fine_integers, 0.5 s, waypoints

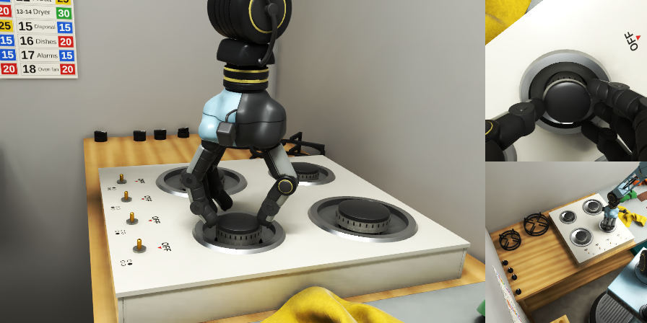R 508 -246 98, 3 3 -100, -57 82 1, 61, tips 0 -38 175, 30 33 177, 0 46 178, -30 32 177. Camera 110 -737 365, 60 74 -30, 78 -62 4
50795,-24557,9753,-9291,29639,320,6060,0,-3797,17528,3034,3340,17720,0,4592,17841,-3034,3207,17708

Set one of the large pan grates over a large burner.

50791,-24444,11112,-9288,29639,338,7628,0,-4801,17611,3034,4526,17823,0,5130,17845,-3034,4517,17812
